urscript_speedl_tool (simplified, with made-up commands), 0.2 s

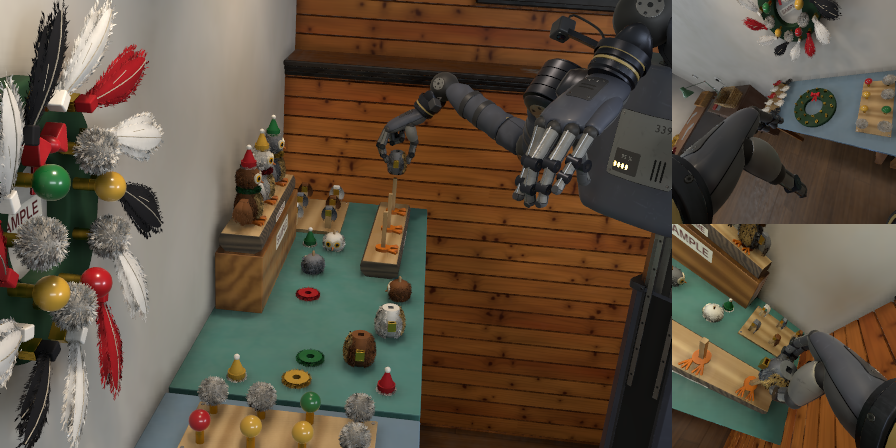R 191 594 1985, 0 100 0, -99 0 15, 38, tips 15 19 124, 23 72 125, 7 72 125, -10 42 56, -22 42 51. L 280 293 904, 0 100 0, 79 0 62, 96, tips 15 12 123, 21 -106 124, 4 -106 125, -13 -107 122, -28 -104 102. Base. Camera 775, 2 37 93, 100 -5 0

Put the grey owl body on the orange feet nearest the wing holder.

right: speedl(in_tool([-0.002, 0.001, 0.020, -0.02, -0.02, 0.00]), a=5)
right: rq_move(193)
right: set_thumb([0.000, 0.000, 0.000])
right: set_index([0.000, 0.000, 0.000])
right: set_middle([0.000, 0.000, 0.000])
right: set_ring([0.000, 0.000, 0.000])
right: set_little([0.000, 0.000, 0.000])
left: speedl(in_tool([0.000, 0.000, 0.000, 0.00, 0.00, 0.00]), a=5)
left: rq_move(0)
left: set_thumb([0.000, 0.000, 0.000])
left: set_index([0.000, 0.000, 0.000])
left: set_middle([0.000, 0.000, 0.000])
left: set_ring([0.000, 0.000, 0.000])
left: set_little([0.000, 0.000, 0.000])
set_base([0.000, 0.000, 0.00])
